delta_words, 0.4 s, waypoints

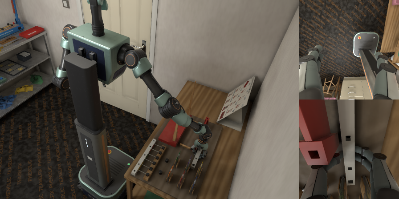R 392 1298 922, 0 100 0, 89 0 -46, 20, tips 0 -19 145, 12 18 146, -12 18 146. L -362 1143 1491, -4 100 2, 81 4 -59, 126, tips 0 75 145, 12 -74 147, -12 -74 147. Base. Camera 1329, 3 66 75, 100 -5 0

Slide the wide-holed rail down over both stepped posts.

R right 2 up 35 near 3 tipaway 0 close 15t500528486i500479491m500477490 L right 0 B500500500
